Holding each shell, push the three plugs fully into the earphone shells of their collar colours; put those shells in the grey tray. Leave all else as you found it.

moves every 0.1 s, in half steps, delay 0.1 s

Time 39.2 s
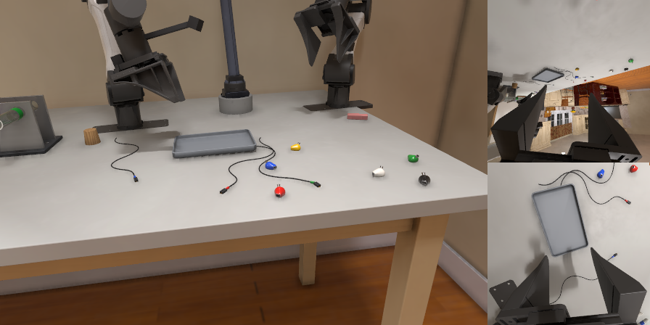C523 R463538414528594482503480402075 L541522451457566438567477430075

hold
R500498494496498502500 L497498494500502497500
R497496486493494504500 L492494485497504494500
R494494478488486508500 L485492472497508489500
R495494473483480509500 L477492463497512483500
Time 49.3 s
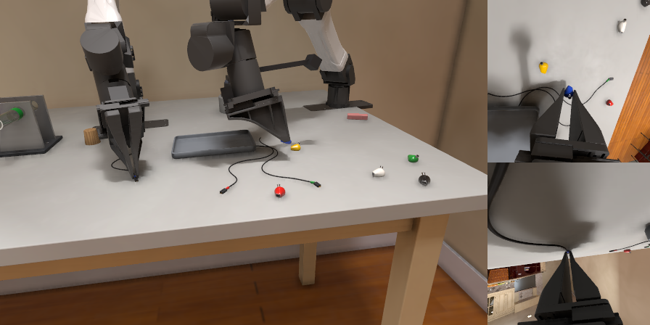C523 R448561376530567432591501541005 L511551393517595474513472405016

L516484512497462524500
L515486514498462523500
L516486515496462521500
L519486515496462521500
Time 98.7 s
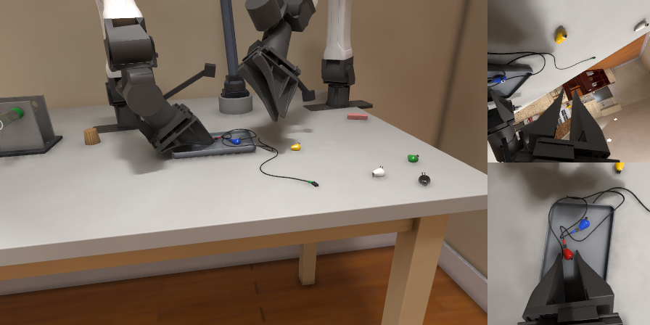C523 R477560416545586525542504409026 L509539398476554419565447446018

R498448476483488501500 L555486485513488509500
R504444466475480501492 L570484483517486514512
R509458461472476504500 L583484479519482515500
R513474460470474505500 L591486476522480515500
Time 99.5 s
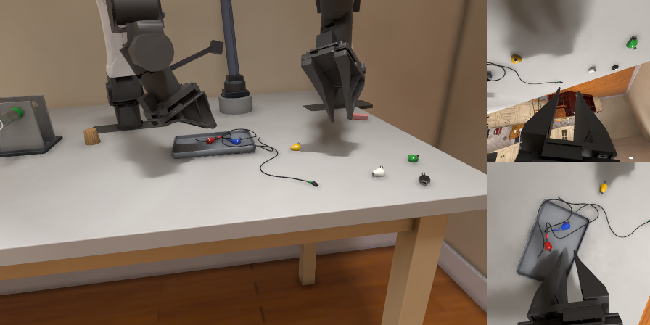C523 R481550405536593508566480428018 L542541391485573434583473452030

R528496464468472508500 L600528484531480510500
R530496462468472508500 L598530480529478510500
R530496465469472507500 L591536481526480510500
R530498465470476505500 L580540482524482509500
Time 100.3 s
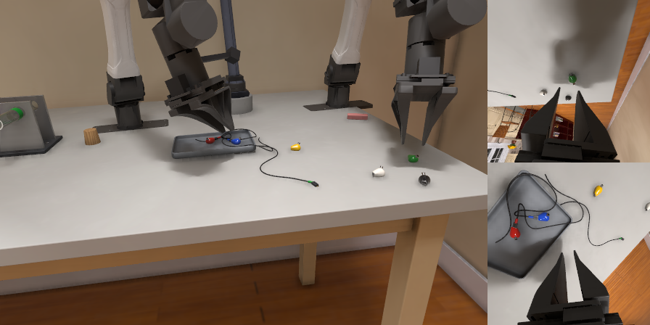C523 R489549396530595487585468458018 L570554384489587452594493466030

L503524506
hold
hold
L501520501503498500500
L503526497
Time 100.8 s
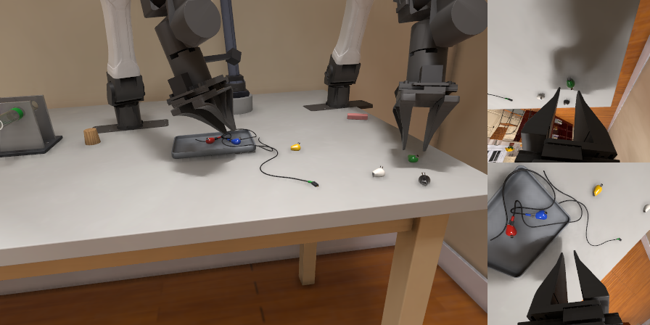C523 R489548395530595487585468459018 L570555384489587453594494466030

L506532497506496500500
L504532498
L503524497
L504516496
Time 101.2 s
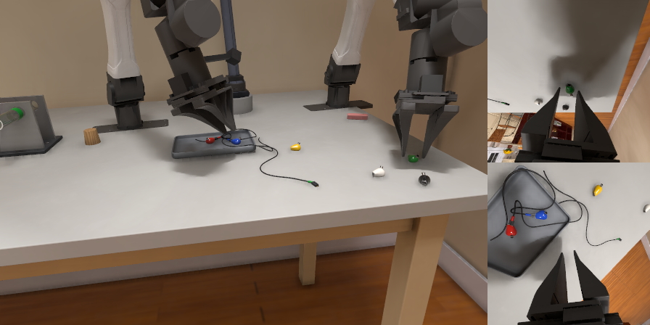C523 R489548395530595487585468459018 L570559384489589455594495466030

hold
hold
L504510496501498499470
hold
hold
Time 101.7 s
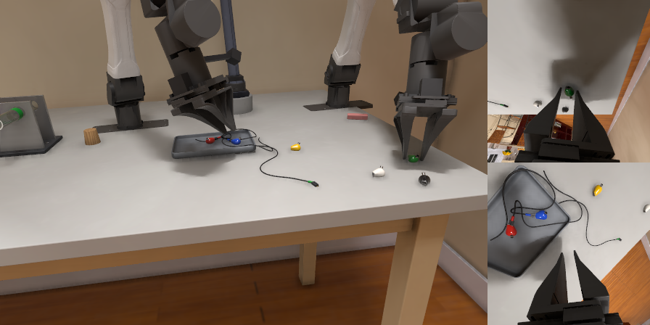C523 R489548395530595487585468459018 L571560384489589455594494466016

hold
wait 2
L500482503500496500500
L496454510497494500500
L487438534497486500500
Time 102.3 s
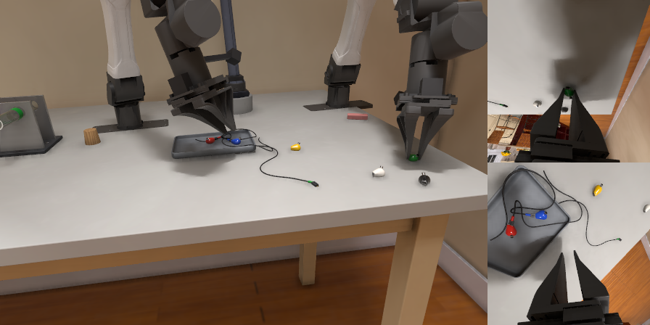C523 R489548395530595486585468459018 L570558385490589456595495468015

L475432556496476502500
L462442576497468503500
L455458584497462503500
L454476588499458501500
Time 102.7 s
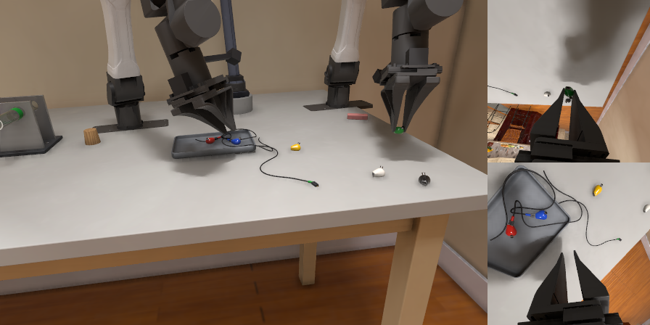C523 R489548395530595486585467459018 L563547397497588452599496487015

L455488589500458503500
L456496585500460503500
L456502579499462504500
L456508574497462503500
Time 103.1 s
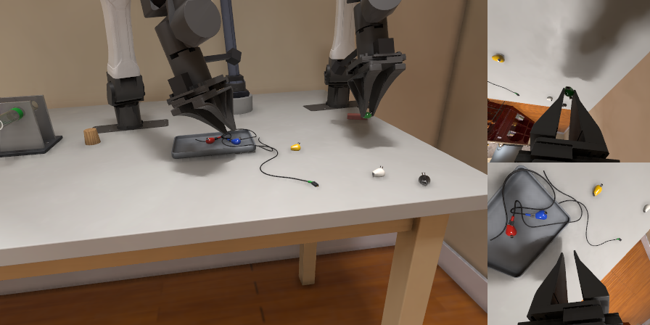C523 R489548395530595486585467459018 L554546413507588453599499514015

L457514569497464503500
L461522562499468501500
L467530556499472501500
L473538543499478501500
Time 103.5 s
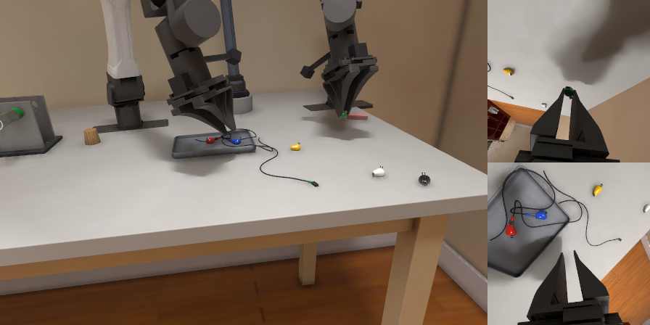C523 R489548395530595486585467459018 L545550424516588455593502536015

L480540530499484501500
L488532513
L494524503497496500500
L497516500
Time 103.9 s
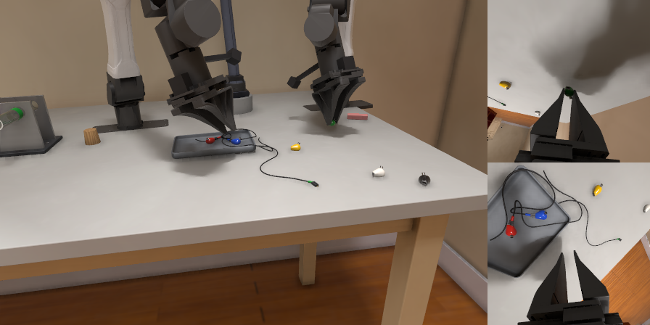C523 R489548395530595486585467459018 L542556428517588455590504543015

hold
hold
hold
L500518503
L499526504
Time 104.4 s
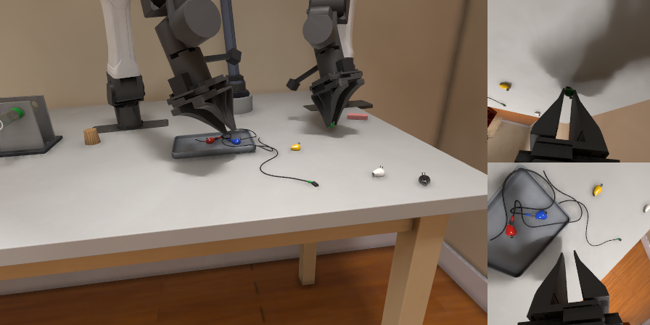C523 R489548395530595486585467459018 L541557428517588455590504543015

L499528504501500499500
L499520501500500500511
L499514501
hold
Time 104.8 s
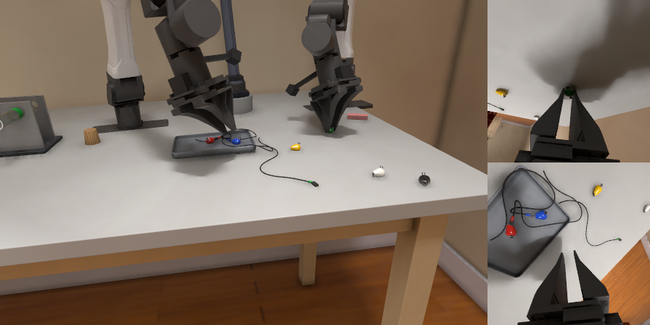C523 R489548395530595486585467459018 L540560428517588455591505542026

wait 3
R511498488492494503500 L499488504503498500500
R516496485487492505500 L497466503504498504500
R525492479480488506500 L499450501512498508500
R530494473476484508500 L500444497517500514504
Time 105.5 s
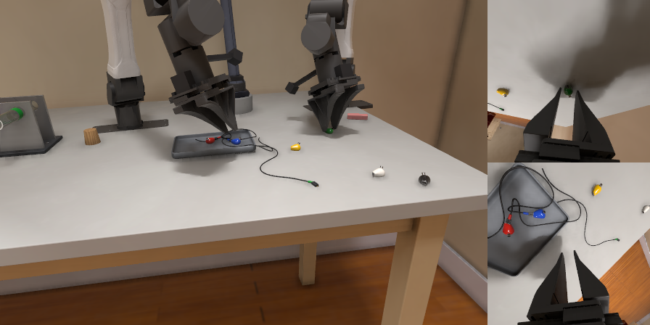C523 R491548394528594483587467463018 L541557429517589459590503543026

R538496468472480509500 L504448493525498518500
R543498463469478510500 L505462494529496519500
R544498462468478511500 L506478497535494519500
R545498460466478512500 L506486500537494519500
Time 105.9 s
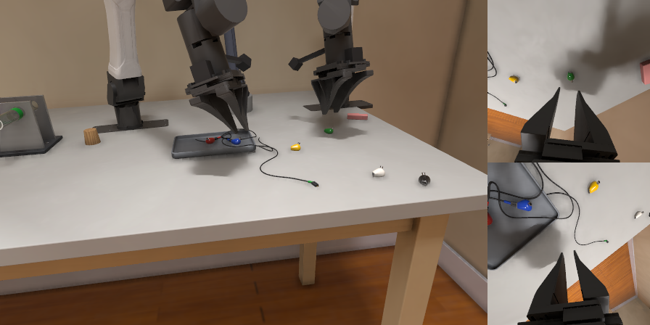C523 R497547389525592470593468480018 L541548428506596473589507545030

R548500463466478512500 L506490500536494520500
R550500464466478512500 L506492500536496520500
R547502464468478511500 L507496501535496519500
R547506464468478511500 L507500498535494519500
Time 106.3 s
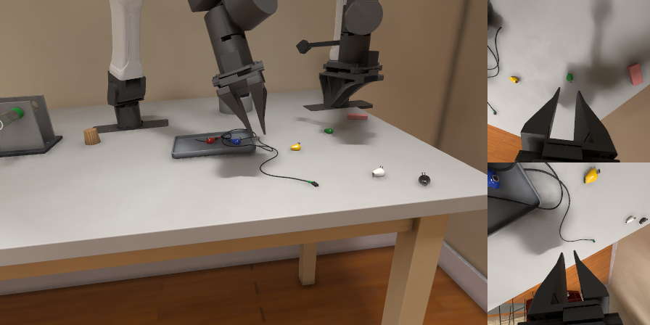C523 R505547383523586455597474499018 L543547428493600497586507550030

R547508462466478512500 L507504498535494521500
R550510461466478512500 L507508498535494521500
R551510460468478511500 L504514501533494520500
R551514460468478511500 L503518503533494520500
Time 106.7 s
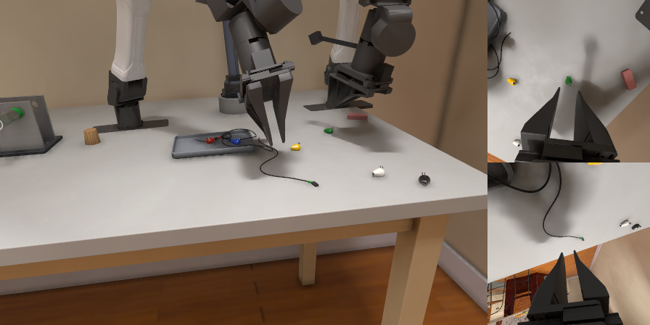C523 R513549377524577441597483518018 L544548428480596518583507555030

R548520460469480512500 L500522503533496520500
R545526460472482512500 L500528503532496519500
R538530465476484508500 L497536506526496516500
R531534469482488505500 L497542509519496512500
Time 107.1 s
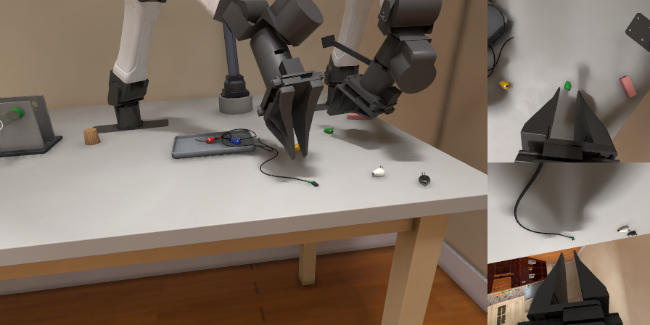C523 R521553370527568431595495532018 L544554429468588535581506559030

R520530478489494503500 L497534509512498508500
R511528488 L497526509
R505518494497498503500
R507510496
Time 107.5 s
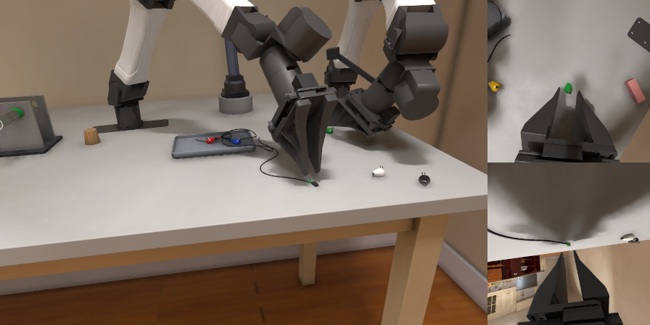C523 R523557367528564429593498536018 L543558430464585540580506560030

hold
hold
R506518497 L495516506504500501500
R506528497501498501500 L492524509
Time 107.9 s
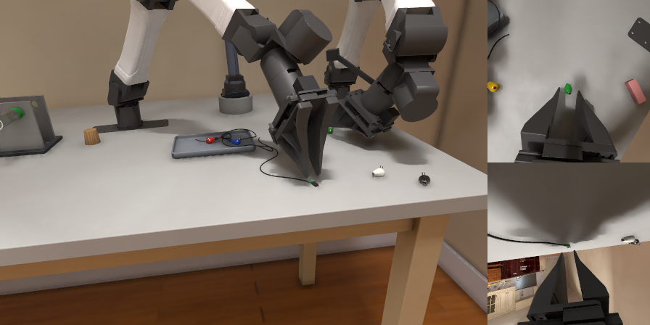C523 R524557367529564429593498536018 L543559430464585540580506560030

R506528497 L490530510
R506520500 L489528509504500501500
L490522507
R506512500 L492516506
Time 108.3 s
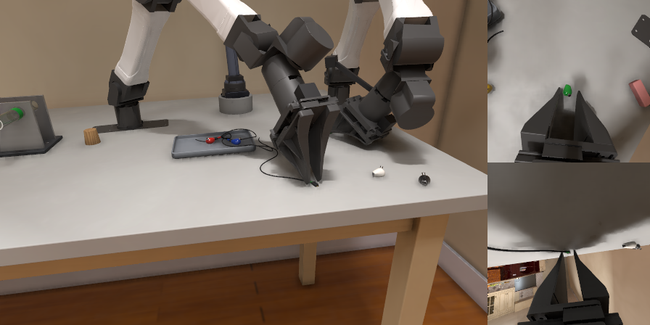C523 R524560366529564429593498536018 L542563431465584541580505559030

hold
L495510506
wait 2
R504512498501498501482 L495510506503498503470
hold
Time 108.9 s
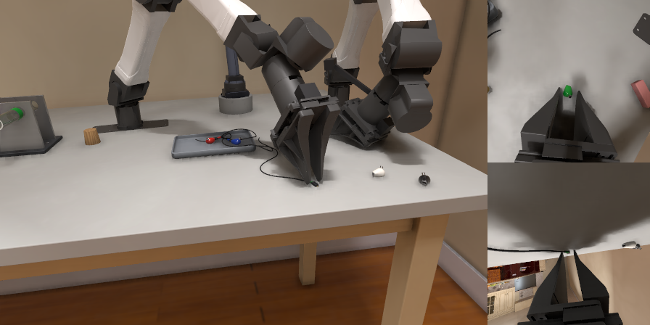C523 R524560366529564429593498536014 L542563431464584541580505559030

L493510504
hold
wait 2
R499490510 L494486495499498501500
R491468522499496501500 L492464485494496503500
